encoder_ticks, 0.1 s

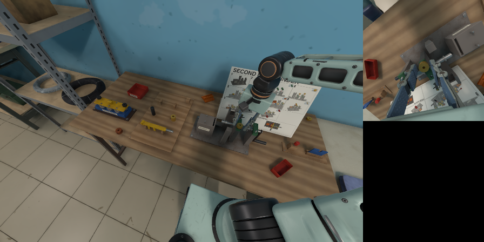R joints 63 44 89 121 -49 68 -112, 410 27 155, 0 -1 -100, 30 95 -1, 36. Torso joints 344. Base. Camera -10 160 642, 56 21 -80, 34 -94 0
2763,2550,3065,3428,1487,2821,769,36,344,0,0,2048

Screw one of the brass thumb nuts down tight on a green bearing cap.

2765,2593,3091,3431,1453,2851,644,0,344,0,0,2048
